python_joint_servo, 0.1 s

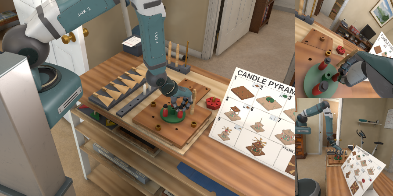R joints 45 58 117 -33 2, 427 -340 91, 4 -1 -100, 69 -73 4, 8, tips 15 33 124, 24 56 126, 7 58 125. Torso joints 810. Base. Camera -418 -545 843, 72 30 -63, 38 -92 -1
arm.servo_j([0.781, 1.006, 2.037, -0.584, 0.042])
arm.gripper.move(0.008)
arm.move_thumb(0.015, 0.033, 0.124)
arm.move_index(0.024, 0.056, 0.126)
arm.move_middle(0.007, 0.058, 0.125)
torso.move(0.810)
base.move(0.000, 0.000, 0.000)

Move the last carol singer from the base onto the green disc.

arm.gripper.move(0.010)
arm.move_thumb(0.015, 0.031, 0.124)
arm.move_index(0.024, 0.058, 0.126)
arm.move_middle(0.007, 0.060, 0.125)
